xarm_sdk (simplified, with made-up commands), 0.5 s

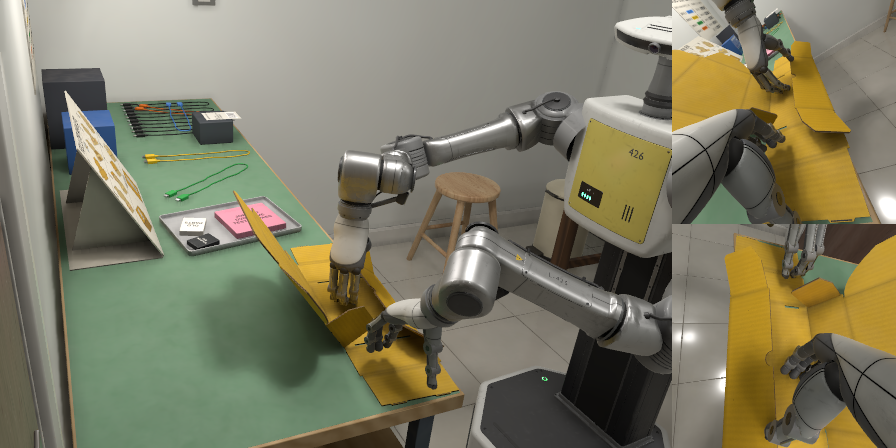R 692 -93 839, -31 -33 -89, 61 65 -45, 69, tips 12 13 135, 23 96 136, 6 99 135, -11 101 131. L 737 171 844, -1 3 -100, -22 98 3, 104, tips 9 10 133, 25 -112 135, 7 -113 135, -12 -113 131. Base. Camera 1268 853 1510, -43 -79 -44, -89 45 7
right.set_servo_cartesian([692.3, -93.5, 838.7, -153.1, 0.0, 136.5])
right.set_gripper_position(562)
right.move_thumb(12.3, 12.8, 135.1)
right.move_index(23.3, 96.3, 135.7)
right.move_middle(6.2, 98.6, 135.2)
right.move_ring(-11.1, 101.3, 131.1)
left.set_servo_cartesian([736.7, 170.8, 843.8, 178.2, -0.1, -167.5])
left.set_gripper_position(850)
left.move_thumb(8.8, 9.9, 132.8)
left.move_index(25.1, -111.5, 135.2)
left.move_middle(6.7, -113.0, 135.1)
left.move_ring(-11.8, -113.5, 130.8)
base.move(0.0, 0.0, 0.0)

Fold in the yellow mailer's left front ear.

right.set_servo_cartesian([656.6, -82.6, 873.2, -144.2, 0.1, 131.6])
right.set_gripper_position(590)
right.move_thumb(12.4, 12.1, 134.4)
right.move_index(25.5, 100.3, 136.5)
right.move_middle(6.9, 102.7, 135.2)
right.move_ring(-11.2, 101.5, 131.1)
left.set_servo_cartesian([702.5, 222.5, 847.2, 178.1, -0.2, -163.2])
left.move_thumb(8.6, 10.0, 132.7)
left.move_index(24.9, -112.5, 134.8)
left.move_middle(6.4, -112.5, 134.9)
left.move_ring(-11.8, -113.6, 130.7)
